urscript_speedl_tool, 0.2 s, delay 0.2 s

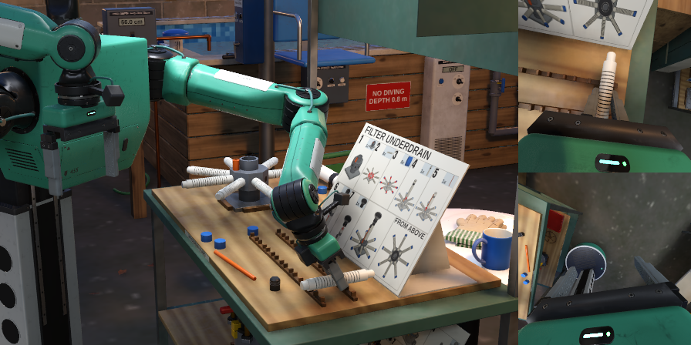R -277 343 1153, 0 100 0, -55 0 -83, 110. L 155 641 1415, 44 88 18, 36 1 -93, 22. Base. Camera 698, 0 28 96, 100 1 0

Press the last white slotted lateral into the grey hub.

speedl(in_tool([0.000, 0.000, 0.000, 0.00, 0.00, 0.00]), a=5) # right
rq_move(0) # right
speedl(in_tool([0.142, -0.095, -0.162, -0.59, -0.11, 0.93]), a=5) # left
rq_move(254) # left
set_base([0.000, 0.000, 0.00])
